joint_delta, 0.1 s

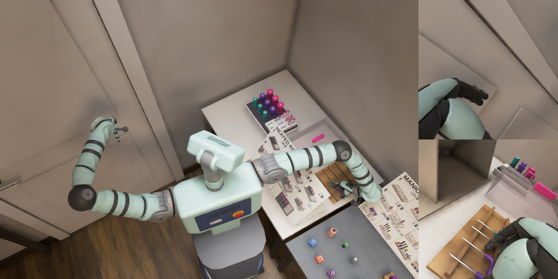R joints -6 93 -117 71 36 100 -7, -61 -603 22, -1 23 -97, 99 15 2, 29, tips 13 10 104, 13 67 106, 5 37 62. L joints 4 135 13 112 131 -58 50, 440 330 414, 0 0 -100, -100 0 0, 81, tips 13 10 103, 18 -89 104, 3 -90 105. Torso joints 276. Base. Camera -431 72 1617, 49 -9 -87, -32 -95 -8

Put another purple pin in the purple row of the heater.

R500496501491501500505501t500500500i500500500m500500500 B500500500
